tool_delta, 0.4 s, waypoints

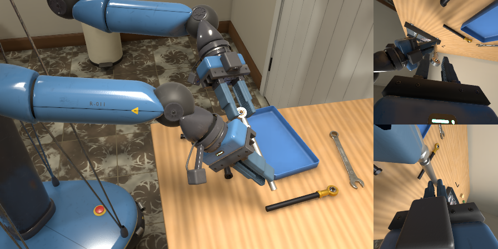R 146 520 408, 76 63 -17, 61 -78 -16, 11. L 110 467 526, 34 44 -83, 86 20 46, 32. Camera 627, 0 69 72, 100 0 0

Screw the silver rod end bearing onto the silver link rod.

R500500499500500500489 L500500500500500391500
